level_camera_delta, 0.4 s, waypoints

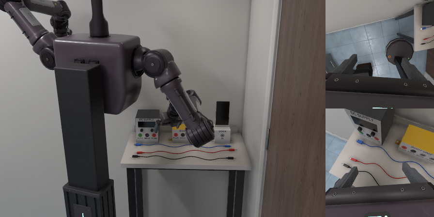R 10 727 1643, -25 82 51, 90 0 44, 110. L -512 421 1790, 0 100 0, 94 0 -35, 110. Base. Camera 874, -1 35 94, 100 1 0

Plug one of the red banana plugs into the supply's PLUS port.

R450519505503450503500 L500500500 B500500500
